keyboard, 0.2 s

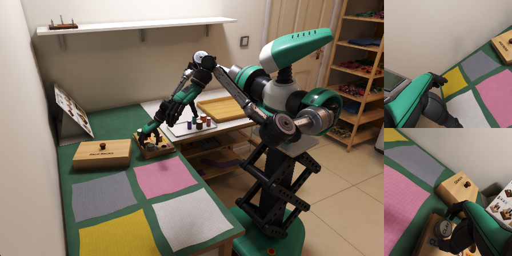R -224 748 1225, 0 100 0, -94 0 -33, 52, tips 15 13 125, 24 80 125, 6 80 125, -10 40 63, -22 39 58. L -35 439 905, 0 100 0, 86 0 50, 96, tips 15 12 123, 21 -106 124, 4 -106 125, -13 -107 122, -28 -104 102. Base. Camera 815, 0 47 88, 100 0 0

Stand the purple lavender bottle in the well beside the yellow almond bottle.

R> ring 0 0 2
